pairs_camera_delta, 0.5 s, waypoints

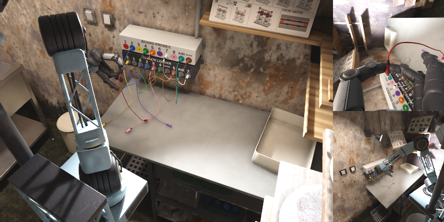R -207 -187 1272, 90 40 17, -37 52 77, 5, tips 0 -17 157, 30 95 176, 0 11 160, -30 95 176. Base. Camera 1239, -2 -70 -72

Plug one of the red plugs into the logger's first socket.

position x=-2 y=-72 z=-74 rotation rx=-0.3 ry=+0.5 rz=-0.4 grip=-5 thumb thumb_x=+0 thumb_y=+17 thumb_z=-10 index index_x=+0 index_y=+0 index_z=+0 middle middle_x=+0 middle_y=-29 middle_z=-20 ring ring_x=+0 ring_y=+0 ring_z=+0 | base forward=+0 left=+0 turn_left=+0.0
